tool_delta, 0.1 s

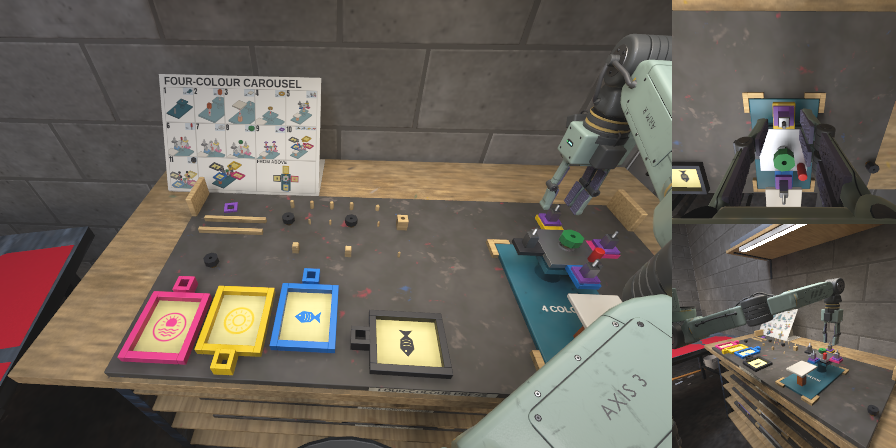R 432 391 487, 0 100 0, 100 0 -5, 40. Base. Camera 554, 0 68 73, 100 0 0

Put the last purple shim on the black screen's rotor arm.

R503481477500500499500 B500500500
